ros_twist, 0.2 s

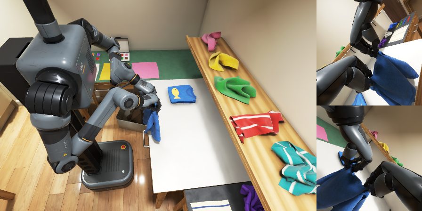R 408 -69 1080, 30 0 -95, 81 52 26, 0, tips 13 44 122, 24 48 124, 6 54 126, -13 47 121. L 399 17 1054, 29 0 -96, -81 54 -24, 0, tips 18 -40 123, 24 -58 126, 6 -57 126, -13 -48 121. Base. Camera 328 -573 1721, 13 63 -77, 99 -14 5

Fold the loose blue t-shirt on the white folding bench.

right_twist: {linear: {x: 0.000, y: 0.000, z: 0.000}, angular: {x: 0.00, y: 0.00, z: 0.00}}
right_gripper: {position: 0.000}
right_thumb: {thumb_x: 0.000, thumb_y: 0.000, thumb_z: 0.000}
right_index: {index_x: 0.000, index_y: 0.000, index_z: 0.000}
right_middle: {middle_x: 0.000, middle_y: 0.000, middle_z: 0.000}
right_ring: {ring_x: 0.000, ring_y: 0.000, ring_z: 0.000}
left_twist: {linear: {x: -0.004, y: -0.002, z: 0.001}, angular: {x: 0.00, y: 0.00, z: 0.00}}
left_gripper: {position: 0.000}
left_thumb: {thumb_x: 0.000, thumb_y: 0.000, thumb_z: 0.000}
left_index: {index_x: 0.000, index_y: 0.000, index_z: 0.000}
left_middle: {middle_x: 0.000, middle_y: 0.000, middle_z: 0.000}
left_ring: {ring_x: 0.000, ring_y: 0.000, ring_z: 0.000}
cmd_vel: {linear: {x: 0.000, y: 0.000}, angular: {z: 0.00}}
